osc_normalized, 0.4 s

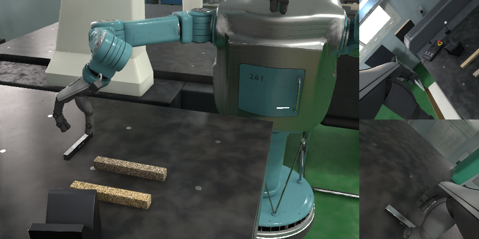R 630 -428 57, 4 0 -100, 0 -100 0, 48, tips 15 15 125, 21 78 125, 4 78 125. L 567 15 372, 0 0 -100, -100 0 0, 96, tips 15 12 123, 21 -106 124, 4 -106 125. Camera 1316 48 497, -85 -26 -46, -29 96 0

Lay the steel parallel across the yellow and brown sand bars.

[-0.001, 0.000, -0.126, 0.000, 0.000, 0.000, 0.53, 0.001, 0.084, 0.000, 0.000, -0.086, 0.000, -0.001, -0.087, 0.000, 0.000, 0.000, 0.000, 0.000, 0.000, 0.000, -1.00, 0.000, 0.000, 0.000, 0.000, 0.000, 0.000, 0.000, 0.000, 0.000]
